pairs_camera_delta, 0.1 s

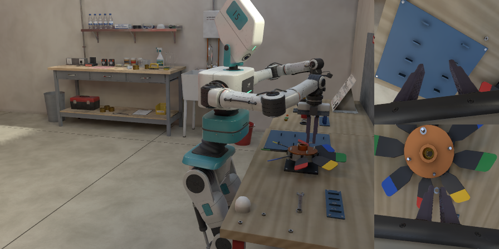R 545 70 1634, 1 97 25, 95 7 -30, 14. L 699 -77 2067, 1 97 26, 31 25 -92, 58. Base. Camera 651, -1 -97 -26

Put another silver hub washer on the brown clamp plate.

R: position x=-1 y=+7 z=+27 rotation rx=+0.3 ry=-0.1 rz=+0.0 grip=-14 | L: position x=+0 y=+0 z=+0 | base forward=+0 left=+0 turn_left=+0.0
